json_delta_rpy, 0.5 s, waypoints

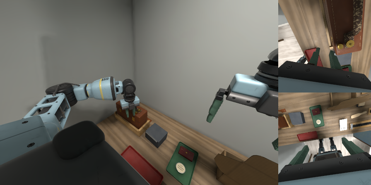R 360 -44 469, 0 0 -100, 0 -100 0, 110. L 419 383 214, 0 -1 -100, 87 -49 0, 32. Base. Camera 95 56 658, 67 53 -51, 62 -78 0

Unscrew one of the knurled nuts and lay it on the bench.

{"right": {"position": {"x": 0.5, "y": 0.2, "z": 0.3}, "rotation": {"roll": -0.1, "pitch": -0.2, "yaw": 0.0}}, "left": {"position": {"x": 47.6, "y": -0.6, "z": 7.3}, "rotation": {"roll": 0.5, "pitch": -0.3, "yaw": -54.6}}, "base": {"forward": -0.8, "left": 0.4, "turn_left": 0.0}}
